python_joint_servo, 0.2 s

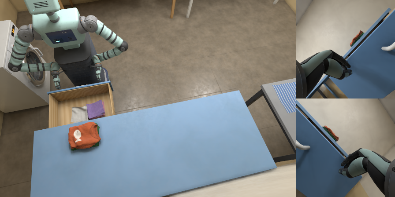R joints 31 50 -102 120 -21 -118 154, 314 -180 750, 66 0 -75, 75 0 66, 7, tips 13 30 104, 18 50 105, 4 49 105. L joints 25 51 -95 120 -27 -111 148, 315 180 750, 66 0 -75, -75 0 -66, 5, tips 13 -31 104, 18 -48 105, 4 -50 105. Torso joints 238. Base. Camera 1233 420 2147, -42 10 -90, 22 98 0
right.servo_j([0.537, 0.868, -1.772, 2.093, -0.365, -2.065, 2.696])
right.gripper.move(0.007)
right.move_thumb(0.013, 0.030, 0.104)
right.move_index(0.018, 0.050, 0.105)
right.move_middle(0.004, 0.049, 0.105)
left.servo_j([0.444, 0.886, -1.662, 2.096, -0.475, -1.936, 2.588])
left.gripper.move(0.005)
left.move_thumb(0.013, -0.031, 0.104)
left.move_index(0.018, -0.048, 0.105)
left.move_middle(0.004, -0.050, 0.105)
torso.move(0.238)
base.move(0.000, 0.000, 0.000)

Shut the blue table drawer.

right.servo_j([0.515, 0.840, -1.744, 2.004, -0.418, -2.015, 2.709])
right.gripper.move(0.003)
right.move_thumb(0.013, 0.031, 0.104)
right.move_index(0.018, 0.051, 0.106)
right.move_middle(0.004, 0.048, 0.105)
left.servo_j([0.447, 0.853, -1.662, 2.006, -0.503, -1.919, 2.629])
left.gripper.move(0.000)
left.move_thumb(0.014, -0.038, 0.102)
left.move_index(0.018, -0.043, 0.103)
left.move_middle(0.004, -0.047, 0.104)
